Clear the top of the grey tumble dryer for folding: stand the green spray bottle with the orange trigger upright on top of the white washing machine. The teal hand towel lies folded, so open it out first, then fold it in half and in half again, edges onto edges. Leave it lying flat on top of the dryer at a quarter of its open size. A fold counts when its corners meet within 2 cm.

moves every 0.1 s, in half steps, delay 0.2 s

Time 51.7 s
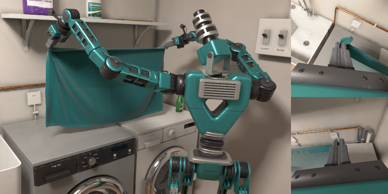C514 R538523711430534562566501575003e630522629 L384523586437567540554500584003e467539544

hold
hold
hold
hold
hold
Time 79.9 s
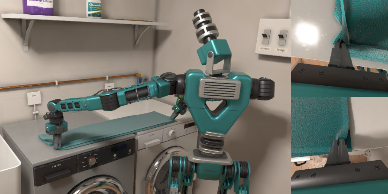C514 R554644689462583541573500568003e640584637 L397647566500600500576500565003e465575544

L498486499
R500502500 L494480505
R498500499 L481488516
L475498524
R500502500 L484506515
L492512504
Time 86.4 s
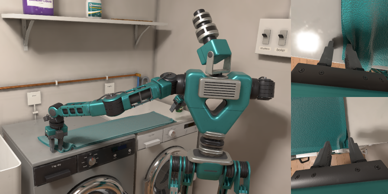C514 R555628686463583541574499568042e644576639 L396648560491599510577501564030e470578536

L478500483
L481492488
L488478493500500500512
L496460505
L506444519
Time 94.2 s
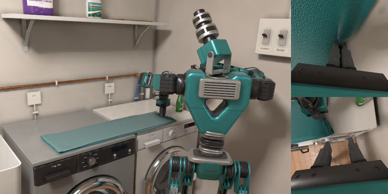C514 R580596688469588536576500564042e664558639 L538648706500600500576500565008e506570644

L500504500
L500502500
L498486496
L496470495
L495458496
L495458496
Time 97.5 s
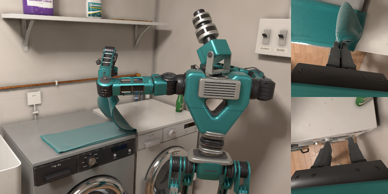C514 R580596688469588536576500564042e664558639 L447583632494599509576499565008e458564563

L409532425491498506500
Re502500501 L414554428488500509500e522416437
L421570431488500509500e522412444
L419584427488500509500e516444465
L429588432492498504500e506494485
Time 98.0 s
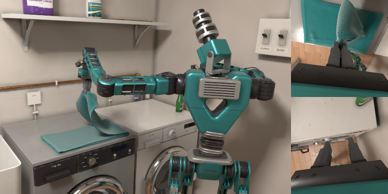C514 R580596688470588536576500564042e664558639 L423587612491600502576505565008e461558551

L441592441494500501500e502516491
L450594443496500499500
L457592448498500499500
L461586456501500498500
L467578463502500497500
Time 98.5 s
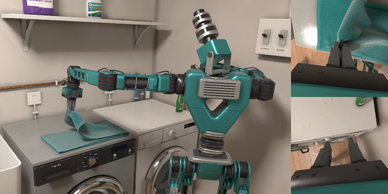C514 R580596688469588536576500564042e664558639 L405612595490599495575511565008e463554546

L472570467e494528511
Re500498500 L474564471503500500500e495532514
L478552479
L488528489502500501500
hold
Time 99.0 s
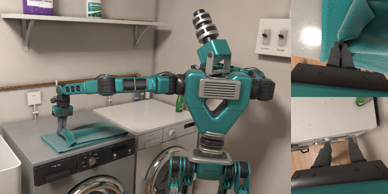C514 R580596688469588536576500564042e664558639 L396633584493600497576507565008e461561549

hold
hold
hold
hold
hold
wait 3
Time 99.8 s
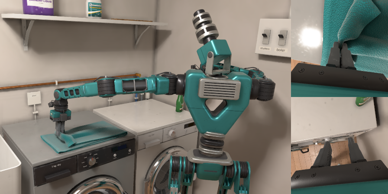C514 R580596688469588536576500564042e664558639 L394637583492600498576507565008e461562550

hold
L499510494
L501520488
L500524490
L498522493
L494522498
L494520501
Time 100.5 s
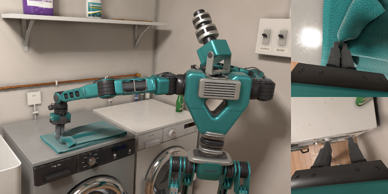C514 R580596688469588536576500564042e664558639 L394641581492600498576507565008e461563550

hold
L497504500
L498502499
hold
L500502500500500500514
hold
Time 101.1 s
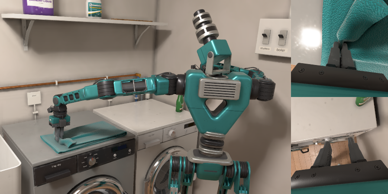C514 R580596688469588536576500564042e664558639 L394644581492600498576507565008e461565552

hold
hold
hold
hold
hold
hold
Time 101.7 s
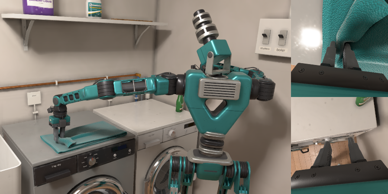C514 R580596688469588536576500564042e664558639 L394644581492600498576507565022e461565552

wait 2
L497500498499500502500
L484498485495500506500
L469498474490500510500
L462500467488498513500
L461500466487498518500
L462498467487500518500
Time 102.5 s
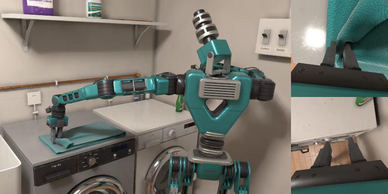C514 R580596688469588536576500564042e664558639 L389644578487599493575514565022e460565553

L464492471490500517515
L471470478498500513500
L480446493507500510500e508486469
L494432515517500508500
L506430539526500505500
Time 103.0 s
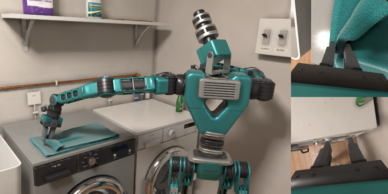C514 R580596689470588536576500564042e664558639 L380639570473595487572529564029e460563554

L513430552530500503500
L517428560532500501500
L517428560533500502500
L517434555532500501500e512500474
L511458536520500500500
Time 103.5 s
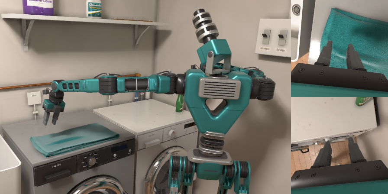C514 R580596688469588536576500564042e664557639 L383619583470595511571514569037e464558544

hold
hold
hold
hold
L500500500
L508504476497502498519
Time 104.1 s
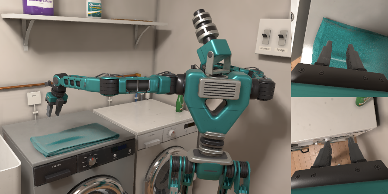C514 R580596688469588536576500564042e664557639 L384612589469593522570506571037e465558540

L521512436492502494500
L529518404490500490500
L532520397490502490500e531502451
L534520398490502490500e528504456
L533518400488502489500e527498463
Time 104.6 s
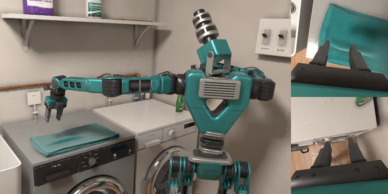C514 R580596688469588536576500564042e664557639 L389615574474595517571507570054e469557534

L526512422492500491500e520502473
L511506461495500496500e510502487
hold
hold
hold
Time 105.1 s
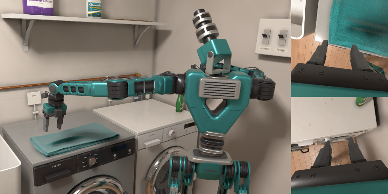C514 R580596688469588536576500564042e664557639 L395618555481598511573507568056e475557525

hold
L506510512496526499460
L510520523491552498460
L511524528491562498460
L512522527491562498500
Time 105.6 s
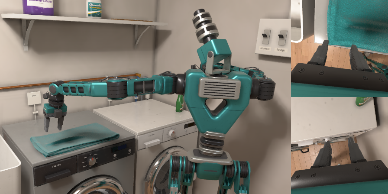C514 R580596688469588536576500564042e664557639 L396620557483598511581508558049e475558526

L512522527491562498500
L511524526491562498500e488514516
L511524526490562497500e490518517
L512522524490562497500e490510517
L512522524491562498500e486504519
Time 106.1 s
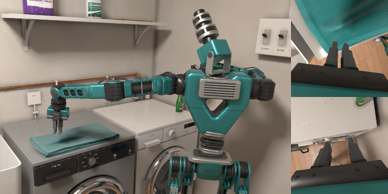C514 R580596688469588536577500564042e664558639 L399626564491599510600509502014e472560529

L512524524491562498500e490504517
L511522526491562498500e488508519
L512524524491562498500
L510528520491556498500
L507532518493546500500
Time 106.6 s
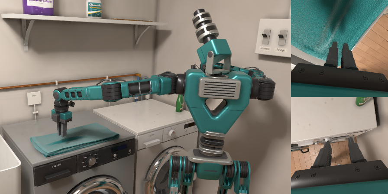C514 R580596688469588536576500564042e664557639 L402633571497600505584505445014e469563534

L504544511496528499500
L502552504
L500542500
L498524499
L500510500
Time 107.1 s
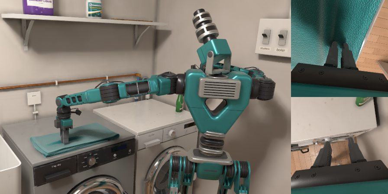C514 R580596688469588536576500564042e664557639 L404644574499600501565502424014e466566539

hold
hold
hold
L498502503500500500510
L492502507500500500520
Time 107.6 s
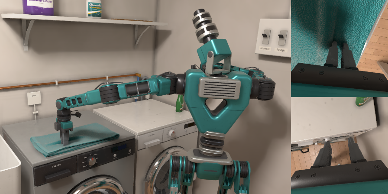C514 R580596688469588536576500564042e664557639 L404646574499600501565502424014e466567540

L491500508
L493500510500500500524e496512509
L493502510e500510507
L493502510500500500516
L492502511
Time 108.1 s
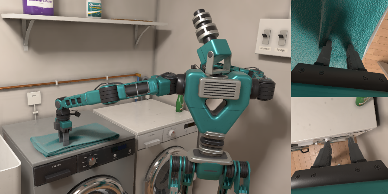C514 R580596688469588536576500564042e664557639 L402646575499600501565502424043e465568542

L490502510502500501511
L491502508
L493502510500500500511
L493502510
L493502510500500500512
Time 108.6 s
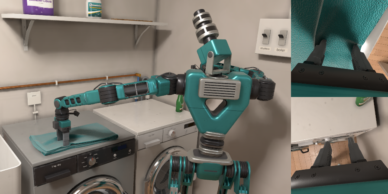C514 R580596688469588536576500564042e664557639 L400646578499600502565502424067e464569545

L491500508
L491500508500500500512
L493500510
L493500510
hold
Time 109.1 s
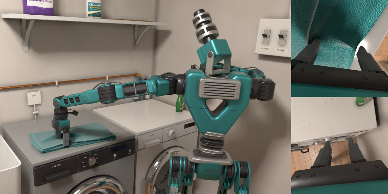C514 R580596688469588536576500564042e664557639 L398646580499600502565502424094e462569548

hold
hold
L499482502
L497458500
L489436492
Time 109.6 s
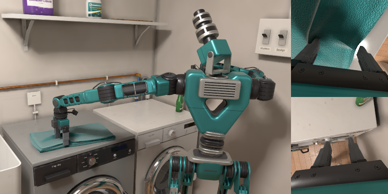C514 R580596688469588536576500564042e664557639 L397645581499600501565502424094e462569550

L481420486
L475410484
L473406482498500499500e492472517
L472404484e490476527
L472406484498500499500
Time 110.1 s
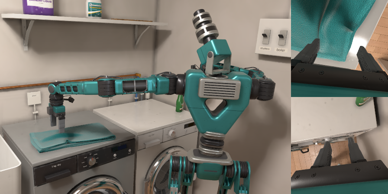C514 R580596688469588536576500564042e664557639 L393625578499600501565502424094e461562549

L473412482
L475418484
L484444491
L495480496
hold
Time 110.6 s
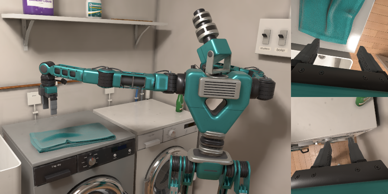C514 R580596688469588536576500564042e664557639 L386601574500600501565501424094e459553561

hold
L510528503500500500460
L524560505500500500460
L529576504500500500460
L531578506500500500460
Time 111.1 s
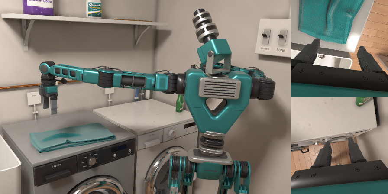C514 R580596689469588536576500564042e664557639 L387604574500600500565501424090e459553560

Re500502500 L534578508500500500460e513532460
L534578508501500498468e512534467
L532576507e513530472
L531574506
L522550504
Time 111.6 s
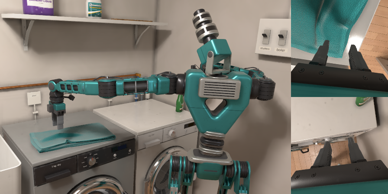C514 R580596688469588536576500564042e664558639 L396626576500600500565500424045e463562546

hold
hold
hold
L500500500
hold
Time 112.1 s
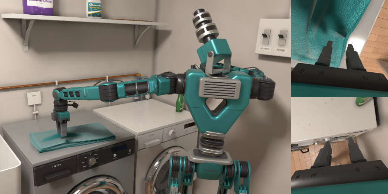C514 R580596688469588536576500564042e664557639 L400634577500600500565500424036e464565543

L496514499502500501500
L485546494507500508500
L479564492510500510500
L488554493508500506500
L497530498
L500512500
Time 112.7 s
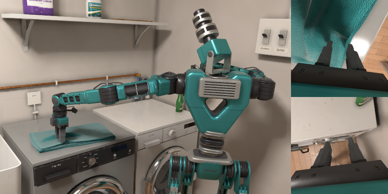C514 R580596688469588536576500564042e664557639 L397642575496600505565506424036e464569543

hold
hold
L500502500500500500490
L500500500500500500490
L500500500500500500490
L501502498500500500490
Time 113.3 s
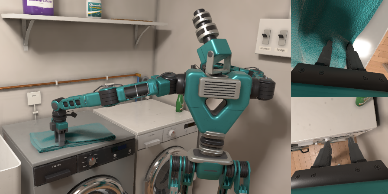C514 R580596688469588536576500564042e664557639 L397646575495600506565508424035e464571544

L501502498500500500490
L500500500498500499491
L500500500498500499492
L500502500500500500495
L501502498500500500495
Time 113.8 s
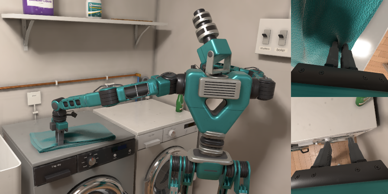C514 R580596688469588536576500564042e664557639 L397646575495600506565508424010e464571544

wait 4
L500500500
hold
L500500500
L501494498498500499500
L502478497492500494500
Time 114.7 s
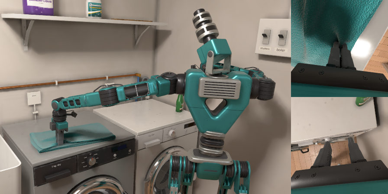C514 R580596688469588536576500564042e664557639 L397646575495600506565508424008e464571544

L502472497490500490500e487490520
L502482501493500492500
hold
hold
hold
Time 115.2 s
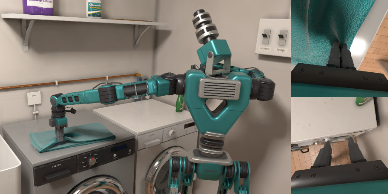C514 R580596689469588536576500564042e664558639 L397642575500600500565500424007e463569546

L500500500
L502500497
L508500486
L513500480
L516500479
L512500484
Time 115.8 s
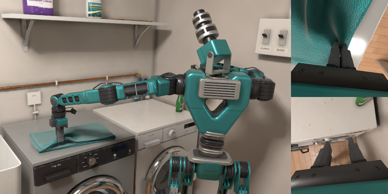C514 R580596688469588536576500564042e664558639 L398642573500600500565500424007e464569545

L506500492
L502500497
hold
hold
hold
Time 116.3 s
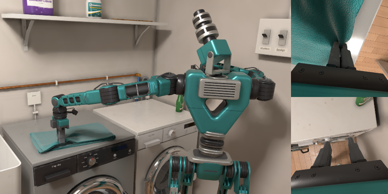C514 R580596688469588536576500564042e664558639 L400642570500600500565500424007e465568541

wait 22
L500500500500500500539
hold
hold
hold
hold
hold
hold
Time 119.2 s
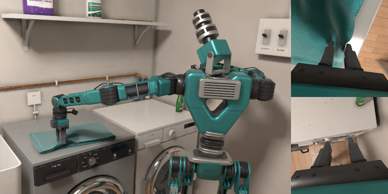C514 R580596688469588536576500564042e664558639 L400642570500600500565500424033e465568541

hold
hold
L500498500
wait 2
L500488500
L499466502
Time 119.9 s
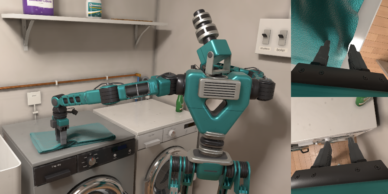C514 R580596688469588536576500564042e664558639 L400641570500600500565500424046e465568541

L492444507500500500540
L481430516499500502540e492476514
L473424522500500503540e489478522
L470420527500500503540e483474532
L467418528499500502538e483476542
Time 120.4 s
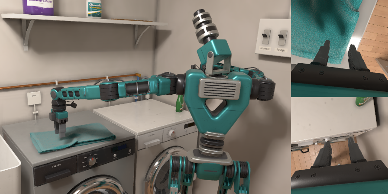C514 R580596688469588536576500564042e664558639 L398630572500600500565500424047e465563541

L467418528499500502500
L467418528500500503500
L467418528
L476438522500500503500
L489474512
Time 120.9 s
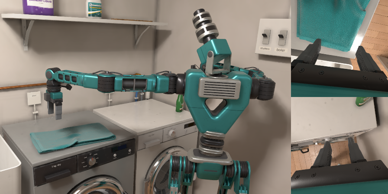C514 R580596688469588536576500564042e664558639 L390608579498600500565502424092e460556553

hold
hold
hold
L498508509504472501460
L496516519509444502460
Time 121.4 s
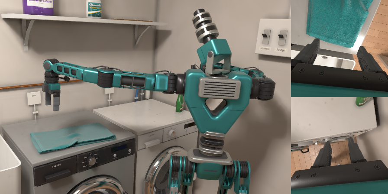C514 R580596688469588536576500564042e664558639 L387600582496600501565503424094e459553561

L493520522510434503460
L494520521510434503460
L496518519510434503462
L496518522510436503500e498514493
L494518521510436503500e500516493
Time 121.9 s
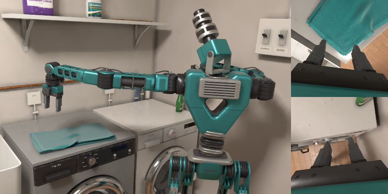C514 R580596688469588536576500564042e664558639 L385604587493600506594509467060e459555560

L494518521510434503500
L494518521510434503500
L494520521510434503500
L494522521510434503500
L492524521510434503500
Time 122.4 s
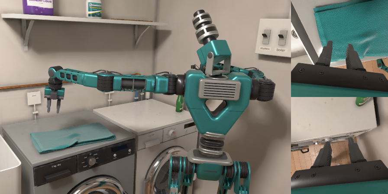C514 R580596688469588536576500564042e664558639 L384609593485599509595512528035e459557558

L490524523510436510500e499510494
L489524522510438517500
L489526522510438520500
L488528519508436519500
L489528522508436519500
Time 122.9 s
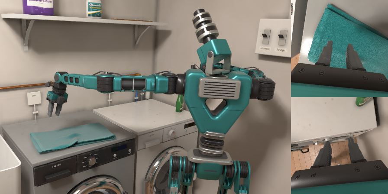C514 R580596688469588536576500564042e664557639 L381616599471596505561514578035e459559557

L489528522510436520500
L490528520510436520500
L490528520510436520500
L490530520508436519500
L490530520508438519500
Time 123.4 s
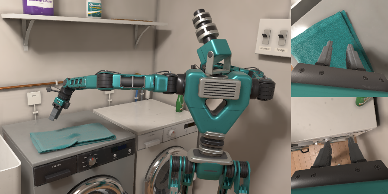C514 R580596688469588536576500564042e664558639 L378624604455589491503512599035e458558562

L493528520510438520500
L494526518508440519500
L497514510504462511500
L499504504502488504500
hold
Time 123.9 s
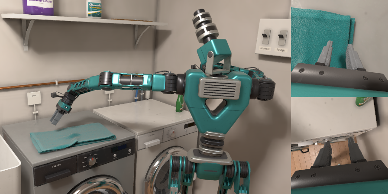C514 R580596688469588536576500564042e664558639 L376631610451582470449501586035e458561581

hold
L495522506493496502500
L490542510486494505500
L490544513486494505500
L493538510491496506500
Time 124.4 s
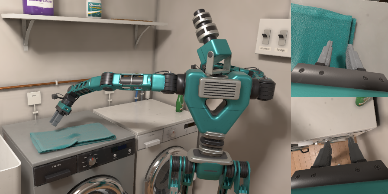C514 R580596688469588536576500564042e664558639 L376635610451580466445502584035e458563587

L496532505495498504500e540578557
L503528500e538576536
L503516500e524546515
Le509516504
L500500500503500500500
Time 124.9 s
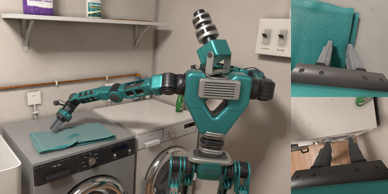C514 R580596689469588536576500564042e664558639 L375644612449576460443506582035e467582605

L500500500
hold
hold
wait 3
L500502500e492484494
L500504500e489478492
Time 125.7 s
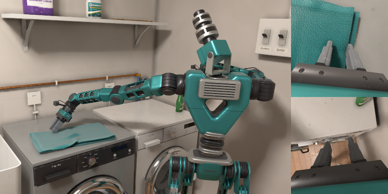C514 R580596688469588536576500564042e664558639 L375644612449577461443505582035e469585606

Le492486494
hold
hold
L500500500500500500490
L500500500500500500490e495490496
L500500500500500500490e490482493
